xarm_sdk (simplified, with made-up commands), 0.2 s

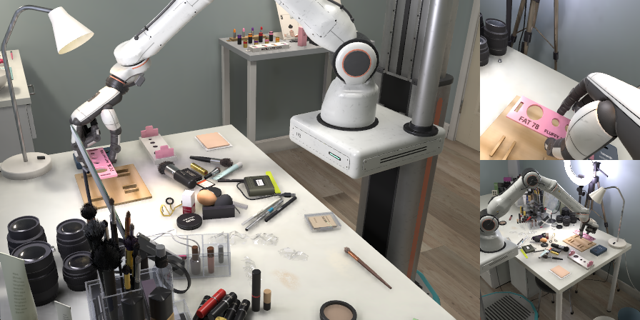R 704 -255 819, 3 21 -98, 100 -8 1, 32, tips 22 30 177, 22 103 178, 9 64 89, -15 60 80, -31 60 73. Base. Camera 982 1023 1423, -44 -78 -44, -87 49 0
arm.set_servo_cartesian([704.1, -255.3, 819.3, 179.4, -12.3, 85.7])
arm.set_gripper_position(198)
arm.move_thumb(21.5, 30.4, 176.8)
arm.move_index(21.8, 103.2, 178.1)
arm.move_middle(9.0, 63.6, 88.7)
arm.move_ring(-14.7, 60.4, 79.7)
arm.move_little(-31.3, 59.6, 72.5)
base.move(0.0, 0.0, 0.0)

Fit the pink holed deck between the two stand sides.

arm.set_servo_cartesian([663.6, -284.2, 839.4, 179.4, -12.5, 85.9])
arm.set_gripper_position(101)
arm.move_thumb(22.2, 38.1, 175.7)
arm.move_index(22.5, 95.8, 177.1)
arm.move_middle(9.0, 63.6, 88.6)
arm.move_ring(-15.0, 60.9, 79.4)
arm.move_little(-30.5, 59.1, 73.0)
base.move(-0.1, 0.1, 0.0)
